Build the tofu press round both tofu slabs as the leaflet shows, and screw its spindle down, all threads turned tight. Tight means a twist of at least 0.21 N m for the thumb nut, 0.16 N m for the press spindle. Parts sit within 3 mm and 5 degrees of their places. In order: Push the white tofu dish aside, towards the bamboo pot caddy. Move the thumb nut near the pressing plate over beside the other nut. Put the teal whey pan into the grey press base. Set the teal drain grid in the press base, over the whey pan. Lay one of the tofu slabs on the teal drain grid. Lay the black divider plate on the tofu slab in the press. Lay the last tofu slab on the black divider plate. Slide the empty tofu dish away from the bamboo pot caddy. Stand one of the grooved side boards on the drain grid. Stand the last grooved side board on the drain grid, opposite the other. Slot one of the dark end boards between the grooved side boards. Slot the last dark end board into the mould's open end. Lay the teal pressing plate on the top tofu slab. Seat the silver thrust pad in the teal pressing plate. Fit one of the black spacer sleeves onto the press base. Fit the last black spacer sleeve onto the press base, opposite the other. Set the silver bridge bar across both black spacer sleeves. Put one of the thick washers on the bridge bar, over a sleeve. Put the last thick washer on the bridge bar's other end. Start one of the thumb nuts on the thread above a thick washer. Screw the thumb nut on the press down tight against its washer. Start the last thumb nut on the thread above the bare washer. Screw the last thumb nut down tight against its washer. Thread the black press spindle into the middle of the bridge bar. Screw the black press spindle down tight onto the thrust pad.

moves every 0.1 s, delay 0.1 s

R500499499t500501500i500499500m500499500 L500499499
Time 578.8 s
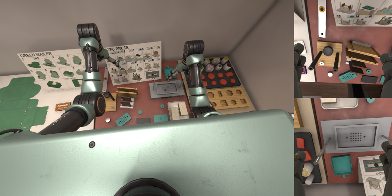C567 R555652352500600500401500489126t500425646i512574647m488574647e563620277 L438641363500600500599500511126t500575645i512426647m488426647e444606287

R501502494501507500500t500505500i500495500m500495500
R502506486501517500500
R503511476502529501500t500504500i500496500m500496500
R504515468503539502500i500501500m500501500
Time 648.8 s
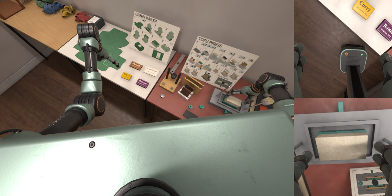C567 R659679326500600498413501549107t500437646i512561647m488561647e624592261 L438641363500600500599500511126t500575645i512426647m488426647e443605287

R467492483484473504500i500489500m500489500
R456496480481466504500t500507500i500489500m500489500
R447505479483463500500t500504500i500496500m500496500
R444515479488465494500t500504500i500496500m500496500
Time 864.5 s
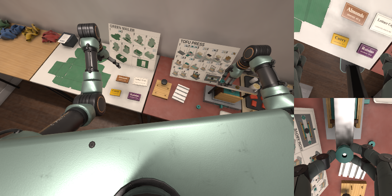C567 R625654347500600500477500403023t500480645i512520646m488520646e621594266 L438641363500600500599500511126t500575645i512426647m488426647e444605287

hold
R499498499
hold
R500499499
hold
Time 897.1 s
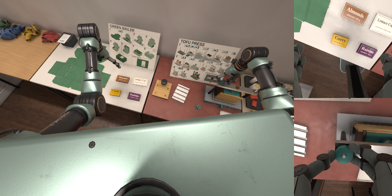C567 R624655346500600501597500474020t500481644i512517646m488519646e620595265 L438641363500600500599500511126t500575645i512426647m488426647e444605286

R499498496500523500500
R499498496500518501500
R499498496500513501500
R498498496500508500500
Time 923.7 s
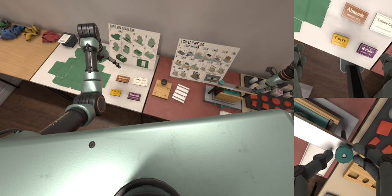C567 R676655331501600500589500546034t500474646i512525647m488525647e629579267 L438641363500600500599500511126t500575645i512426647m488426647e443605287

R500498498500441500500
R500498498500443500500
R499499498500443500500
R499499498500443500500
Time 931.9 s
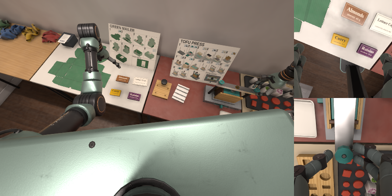C567 R676655330500600500500500600034t500474646i512525646m488525647e629579267 L438641363500600500599500511126t500575645i512426647m488426647e443605287

R499498498500441500500
R499498499500443500500
R499498499500442500500
R499499499500442500500
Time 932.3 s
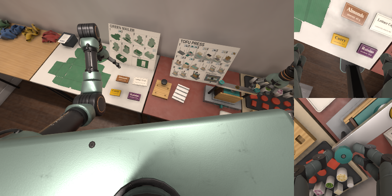C567 R676655331500600500423500564034t500474646i512525646m488525647e629579268 L438641363500600500599500511126t500575645i512426647m488426647e443605287

R499498499500443500500
R499498499500443500500
R498498499500442500500
R498499499501444500500
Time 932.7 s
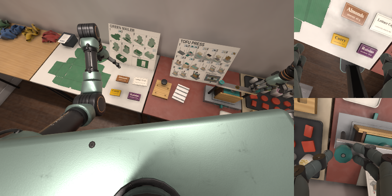C567 R676655331500600500401500484034t500474646i512525646m488525647e629580268 L438641363500600500599500511126t500575645i512426647m488426647e443605287

R498499498501454500500
R499498498500467500500
R499498498500482500500
R498498499500495500500
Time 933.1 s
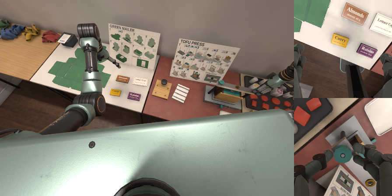C567 R676655331500600500429500430034t500474646i512525646m488525647e629580269 L438641363500600500599500511126t500575645i512426647m488426647e443605287

hold
hold
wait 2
R499499498
hold
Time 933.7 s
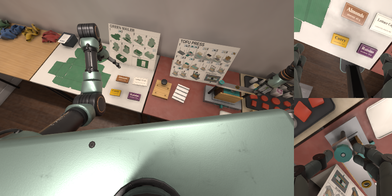C567 R676655331500600500430500429034t500474646i512525646m488525647e629580269 L438641363500600500599500511126t500575645i512426647m488426647e443605287

R499498498
R499498498
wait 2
R499498498500501500500t500505500i500495500m500495500
R499498498500504500500
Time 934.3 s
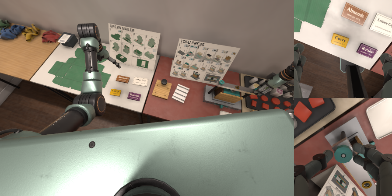C567 R677655331500600500429500429033t500474646i512524646m488525647e629580269 L438641363500600500599500511126t500575645i512426647m488426647e443605287

R498498498500510500500t500505500m500495500
R498498498500517500500t500501500i500495500m500495500
R499498498500527499500i500495500m500495500
R499498498500538499500i500495500m500499500
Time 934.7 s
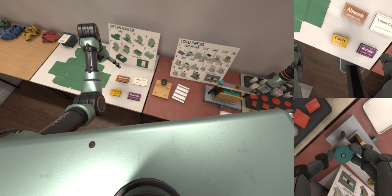C567 R676655331500600499413500450025t500477646i512519647m488520647e629580269 L438641363500600500599500511126t500575645i512426647m488426647e443605287

R499498498501547500500t500505499i500499500m500497499
R499498498501554500500t500509497i500497498m500494497
R499499498500557500500t500511497i500495498m500491497
R499499498500557500500t500508497i500495498m500492497
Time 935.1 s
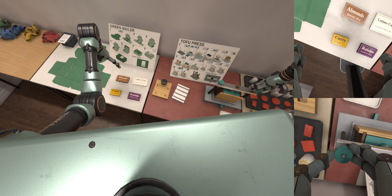C567 R677655331500600500403500524023t500479645i512518646m488520647e629580268 L438641364500600500599500511126t500575645i512426647m488426647e443605287

R498498498500558500500
R498498498500557500500t500508497i500494498m500491497
R499498498500556500500t500510497i500493498m500490497
R499498498500558500500
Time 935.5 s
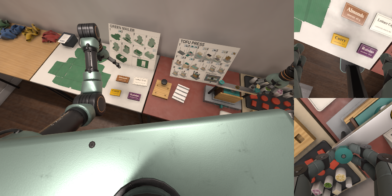C567 R676655331500600500455500589022t500480645i512518646m488520647e629580268 L438641363500600500599500511126t500575645i512426647m488426647e444605287

R499498498500558500500
R499498498500557500500
R498498498500558499500
R498498497500558499500
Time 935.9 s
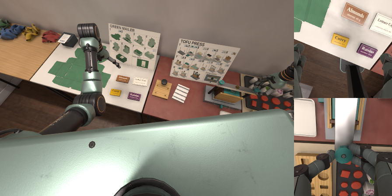C567 R676655331500600500539500592022t500480645i512517646m488520647e629579267 L438641363500600500599500511126t500575645i512426647m488426647e444605287

R499498497500557500500
R499498497500557500500
R498498498500558500500
R498498497500558500500
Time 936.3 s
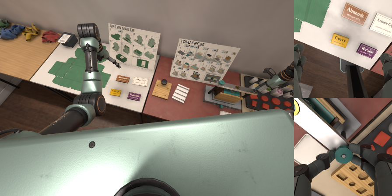C567 R676655331500600500595500531022t500480645i512518646m488520647e629579267 L438641363500600500599500511126t500575645i512426647m488426647e443605287

R498498497500557500500
R498498497500557500500
R498498497500558500500
R498498497500557500500
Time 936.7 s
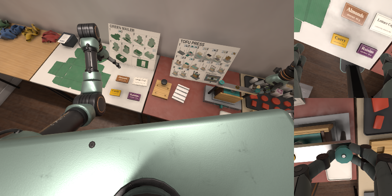C567 R676655331500600500585500447022t500480645i512518646m488520647e629580267 L438641363500600500599500511126t500575645i512426647m488426647e443605287

R498498497500557500500
R498498498500558500500
R498498498500558500500
R498498498500556500500
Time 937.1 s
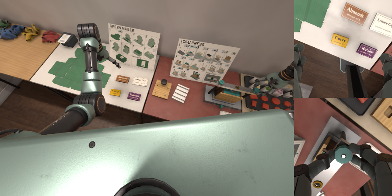C567 R676655331500600500516500401022t500480646i512517646m488520647e629580268 L438641363500600500599500511126t500575645i512426647m488426647e443605287

R498498498500546500500
R498498498500533500500
R497498498500518500500
hold
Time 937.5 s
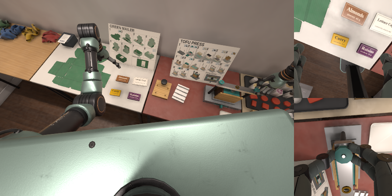C567 R676655331500600500466500406022t500480646i512517646m488520647e629580269 L438641363500600500599500511126t500575645i512426647m488426647e443605287

hold
hold
R497498498500499500500t500505498i500496499m500495499
R497498498500497500500t500501500i500499500m500499500
R497498498500492500500t500499500i500502500m500502500
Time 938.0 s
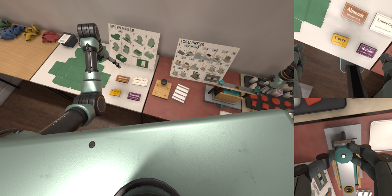C567 R676655331500600500465500406023t500479646i512517646m488520647e628580269 L438641363500600500599500511126t500575645i512426647m488426647e443605287

R497498499501486500500t500498500i500503500m500503500
R497499499501474500500t500497500i500504500m500504500
R498499498500462500500t500496500i500506500m500504500
R498498498500453500500t500496500i500506500
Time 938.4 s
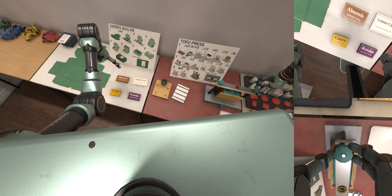C567 R676655331500600500494500400029t500476646i512521647m488523647e629580269 L438641363500600500599500511126t500575645i512426647m488426647e443605287

R498498498500447500500t500498500i500504500
R498498498500444500500i500501500
R498499498500443500500
R498498497500444500500
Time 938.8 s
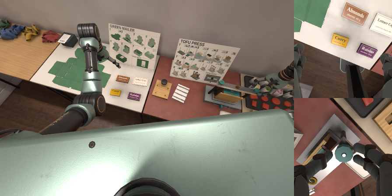C567 R676655331500600500567500426035t500473646i512525647m488525647e629580268 L438641363500600500599500511126t500575645i512426647m488426647e443605287

R498498497500443500500
R499498498501444500500
R499498498501443500500
R499498497500443500500
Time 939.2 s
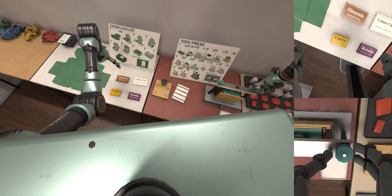C567 R676655331500600500600500501035t500473646i512525647m488525647e629580267 L438641363500600500599500511126t500575645i512426647m488426647e443605287

R499498497500443500500
R499498498500444500500
R499498498500444500500
R499499498500444500500
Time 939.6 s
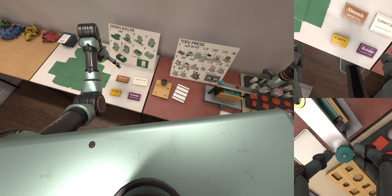C567 R676655331500600500565500576035t500473646i512525647m488525647e629580268 L438641363500600500599500511126t500575645i512426647m488426647e443605287

R499498498500445500500
R499498498500444500500
R500498498501444500500
R500498498501443500500
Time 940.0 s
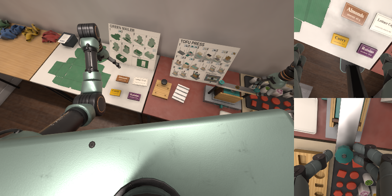C567 R676655330500600500487500599035t500473646i512525647m488525647e629580268 L438641363500600500599500511126t500575645i512426647m488426647e443605287

R499498498500443500500
R499498499500444500500
R499498499500446500500
R499499499500455499500
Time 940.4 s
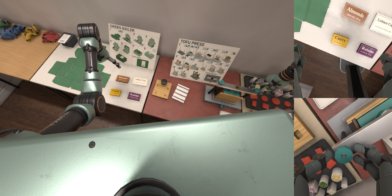C567 R676655331500600500418500557035t500473646i512525647m488525647e629580268 L438641363500600500599500511126t500575645i512426647m488426647e443605287

R498499498500467499500
R498498498500482500500
R499498498
hold
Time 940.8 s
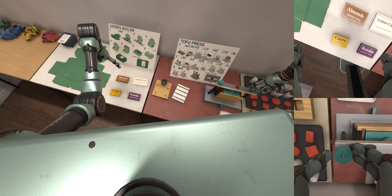C567 R676655331500600500402500519035t500473646i512525647m488525647e629580268 L438641363500600500599500511126t500575645i512426647m488426647e443605287

hold
R499498498500502500500t500505500i500495500m500495500
R499498498500504500500t500506500m500494500
R498498498500510500500t500506500i500495500
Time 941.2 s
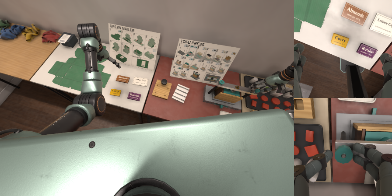C567 R677655331500600500402500521031t500475646i512523647m488524647e629580269 L438641363500600500599500511126t500575645i512426647m488426647e443605287

R498498498500517500500t500506500i500495500m500494500
R498498497500528500500t500501500i500495500m500499500
R498498497500538500500t500501499i500495500
R498498497500547499500t500515494i500491497m500489496
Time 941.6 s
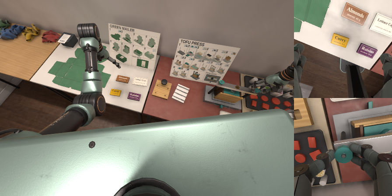C567 R676655330500600500414500551025t500478647i512519647m488521648e629580268 L438641363500600500599500511126t500575645i512426647m488426647e443605287

R499498498500553499500t500527488i500483493m500479492
R499498498501555500500t500527487i500483492m500478491
R499498498501555500500i500482492m500478491
R499498498500556500500t500527486i500480491m500476490
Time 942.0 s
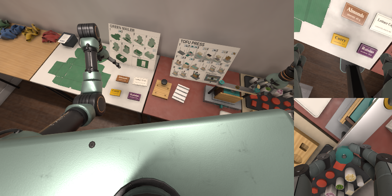C567 R676655330500600500474500597020t500481645i512517646m488520647e630579267 L438641363500600500599500511126t500575645i512426647m488426647e444605287

R499498498500558500500t500529485i500477490m500474489
R499498498500559500500t500532482i500475488m500472487
R499497498500559500500t500533482m500471487
R499498498499558500500
